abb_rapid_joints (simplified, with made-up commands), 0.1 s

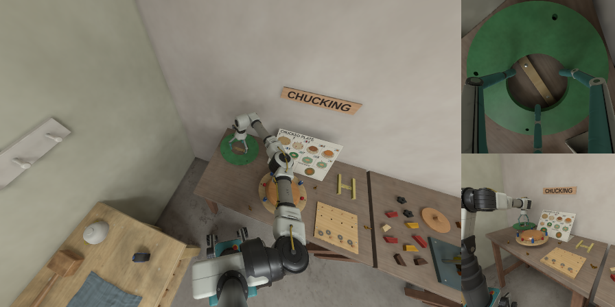R joints 84 23 -80 38 -101 87 -71, 737 -201 16, 0 0 -100, -7 -100 0, 107, tips 0 -62 200, 51 29 201, -52 29 200. Torso joints 331. Base. Head -10 58. Camera 89 -19 1007, 52 -9 -85, -17 -98 0
MoveAbsJ [83.9,22.8,-79.9,38.2,-100.7,87.2,-71.1], v10, fine, tool0;
g_MoveTo 107.3;
Set_thumb [0.0,-61.7,200.3];
Set_index [51.5,29.2,200.6];
Set_middle [-51.7,28.9,200.4];
Set_torso [330.8];
Set_base [0.0,0.0,0.0];
Set_head [-10.0,58.0];

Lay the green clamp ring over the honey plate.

MoveAbsJ [84.3,23.2,-79.8,39.1,-100.4,87.9,-70.7], v40, fine, tool0;
g_MoveTo 174.9;
Set_thumb [0.0,-91.1,195.4];
Set_index [86.0,49.7,193.1];
Set_middle [-85.7,50.9,192.9];
Set_base [0.2,0.1,0.0];
Set_head [-9.9,58.0];
